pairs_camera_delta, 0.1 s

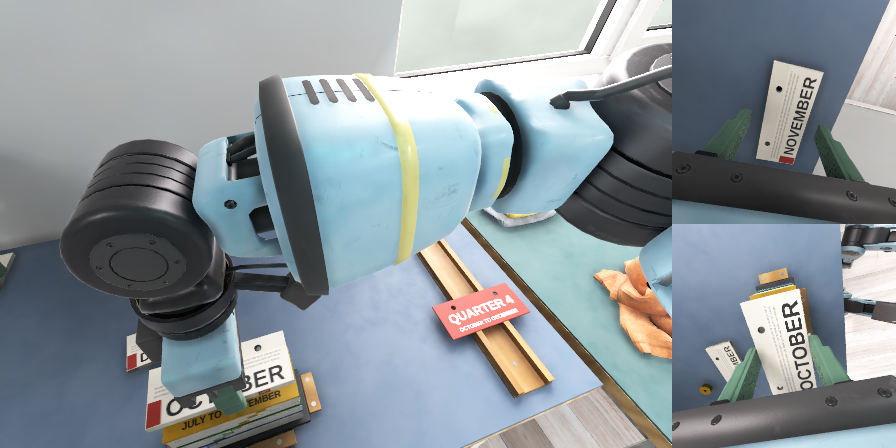R -108 148 333, 0 73 68, 32 65 -69, 56. L -608 86 536, 0 72 69, -94 23 -24, 75. Base. Head 0 44. Camera 1235, 0 -72 -69

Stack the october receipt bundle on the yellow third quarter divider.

R: position x=+0 y=+6 z=+6 grip=-7 | L: position x=+0 y=+3 z=+1 | base forward=+0 left=+0 turn_left=+0.0
